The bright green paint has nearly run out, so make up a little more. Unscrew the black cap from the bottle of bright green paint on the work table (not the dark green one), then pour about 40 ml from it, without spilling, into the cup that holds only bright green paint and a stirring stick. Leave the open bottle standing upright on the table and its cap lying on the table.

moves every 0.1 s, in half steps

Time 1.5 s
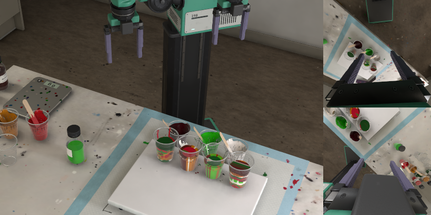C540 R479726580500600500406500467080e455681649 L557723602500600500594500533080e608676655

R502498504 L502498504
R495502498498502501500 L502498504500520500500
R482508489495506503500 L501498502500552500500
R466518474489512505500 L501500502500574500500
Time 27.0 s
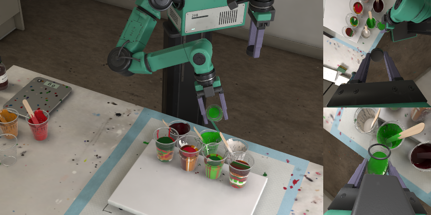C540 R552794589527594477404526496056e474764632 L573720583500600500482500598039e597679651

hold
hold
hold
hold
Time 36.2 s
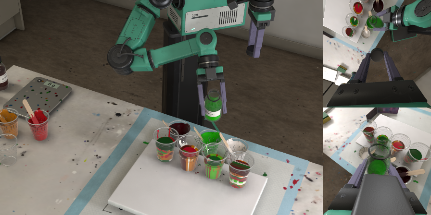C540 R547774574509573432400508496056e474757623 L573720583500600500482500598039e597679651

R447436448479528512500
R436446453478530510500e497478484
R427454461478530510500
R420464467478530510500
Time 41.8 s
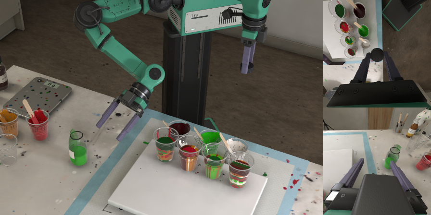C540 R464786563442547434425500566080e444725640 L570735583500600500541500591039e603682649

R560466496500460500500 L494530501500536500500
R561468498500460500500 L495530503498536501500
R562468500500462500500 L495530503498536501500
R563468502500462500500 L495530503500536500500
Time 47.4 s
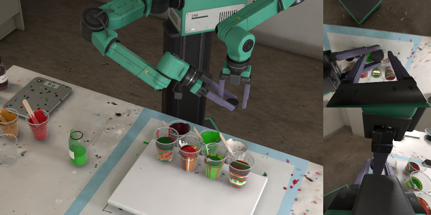C540 R564768581586547479476500403040e451727629 L562770581500600500597500476064e607698641

L502492504
L502478504
R495502504 L504456503
R487508506 L510434498
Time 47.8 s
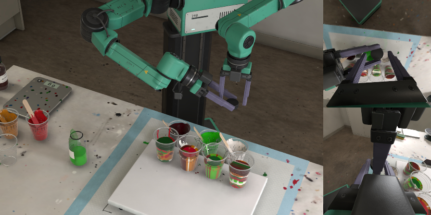C540 R564769581586547479476500403040e451727629 L563765581500600500597500476064e607697641

R471516509498504501500 L519424493500500500516
R450524512498508501500 L530426488
R430526520499510498500 L533438487e489484505
R412528524500514500500 L528456489
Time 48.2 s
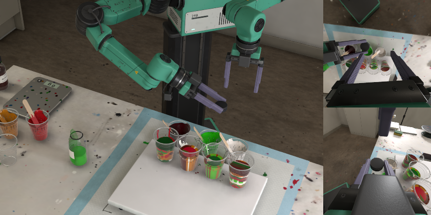C540 R554773583585547475471500404040e445724638 L568750578500600500597500476080e606693643

R400532527499520503500 L519476493
R399534529498520501500e470480600 L508490498e494504496
R401530533500520500500e480496609 L504498503e497502499
R403528539499520498500e489494609
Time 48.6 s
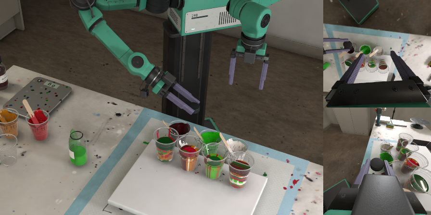C540 R534780588581547464459500409040e439719660 L570747577500600500597500476080e605693643

R406528544500520500500e499486606
R407526546500520500500e510486601
R407528548500518500500e517484589
R407530552500518500500e523480582
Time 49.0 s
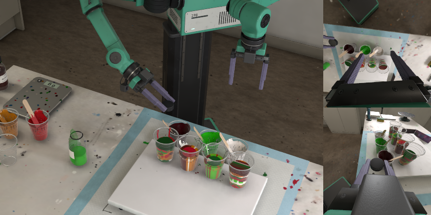C540 R511786598573547450444500417040e441716682 L570747577500600500597500476080e605692643

R409532556500520500500e528480573
R413532558500520500500e528478560
R415534559500520500500e522474538
R419536562500520500500e516476519
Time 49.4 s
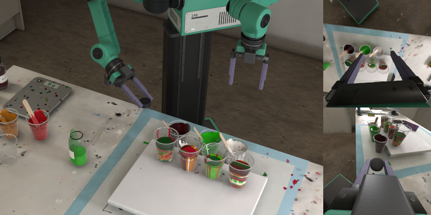C540 R492793611565547440432500427040e447710695 L570747577500600500597500476080e605693643

R421538561500520500500e502468490
R429540560499520498500e479456432
R436546556500518500500e463464378
R441556549501518502500e462502348
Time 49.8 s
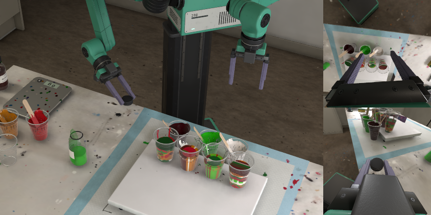C540 R476802623556546431422500437040e444703683 L570747577500600500597500476080e605693643

R454558539501516502500e473538356
R474550525501510502500e486552399
R493534512e495542438
R503520505e499526465
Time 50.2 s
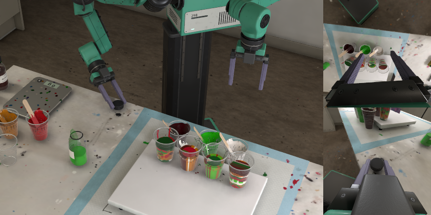C540 R468812629550547427418500443040e440711660 L570747577500600500597500476080e605692643

R505508502e500514482
R503502501
hold
hold
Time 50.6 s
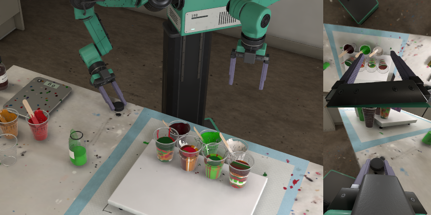C540 R469814629550547427418500443040e440713658 L570747577500600500597500476080e605693643

R503498501500500500525
hold
hold
hold
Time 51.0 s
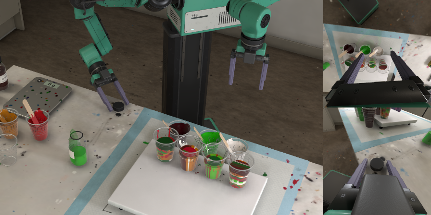C540 R469814629550547427418500443064e440712658 L570747577500600500597500476080e605693643

hold
R500492504
R497482508
R493462512e504468505
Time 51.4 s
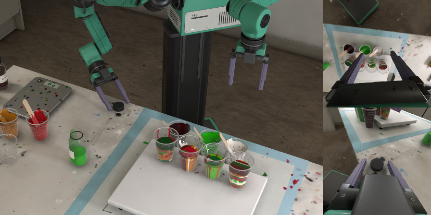C540 R469813629550547427418500443065e440711659 L570747577500600500597500476080e605693643

R492444517500500500516e510452498
R490432520e515440495
R490424520e520440495
R490434516e518454487
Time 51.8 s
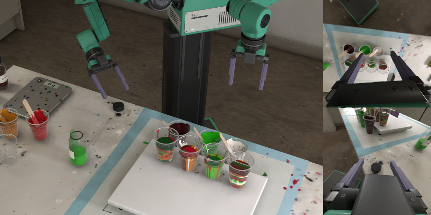C540 R466799633550548428418500443080e443698658 L570747577500600500597500476080e605693643

R494454511e514472487
R497476508
hold
hold
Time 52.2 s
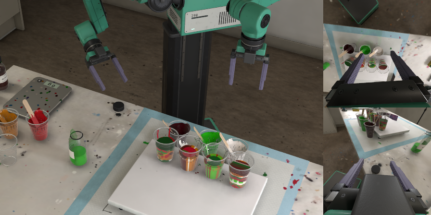C540 R465793635550548428418500443080e445694657 L570747577500600500597500476080e605692643

hold
hold
hold
hold
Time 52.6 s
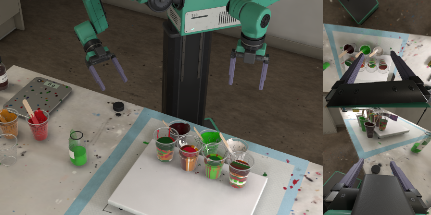C540 R465793635550547428418500443080e445694657 L570747577500600500597500476080e605692643

R501498502
hold
hold
hold
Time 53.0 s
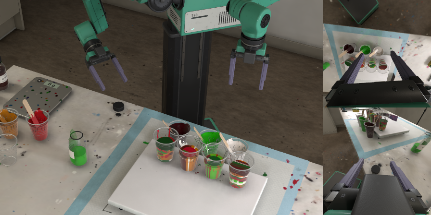C540 R465793635550547428418500443080e445694657 L570747577500600500597500476080e605692643

hold
hold
hold
hold
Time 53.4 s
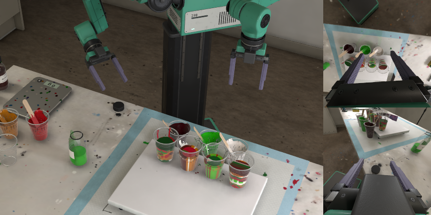C540 R465793635550547428418500443080e445694657 L570747577500600500597500476080e605692643

hold
hold
hold
hold
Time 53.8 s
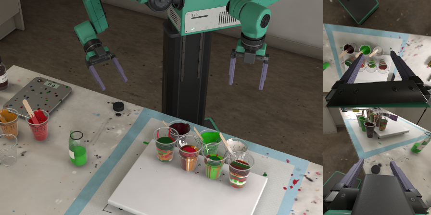C540 R465793635550547428418500443080e445694657 L570747577500600500597500476080e605692643

done
